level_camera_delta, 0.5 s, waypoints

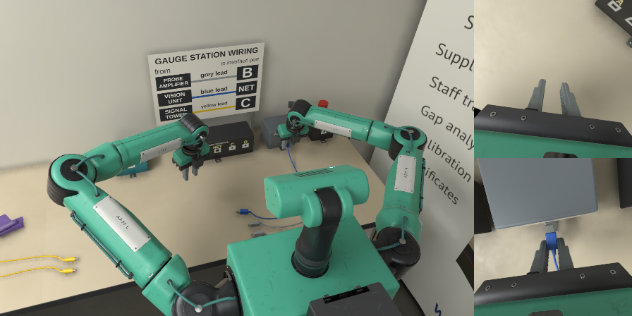R 234 1019 1205, -8 96 27, 96 0 29, 16. L -122 921 928, -9 99 11, 77 0 64, 26. Base. Camera 1927, 2 67 74, 100 -3 0

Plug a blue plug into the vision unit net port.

R496500511500500500484 L500500500 B500500500
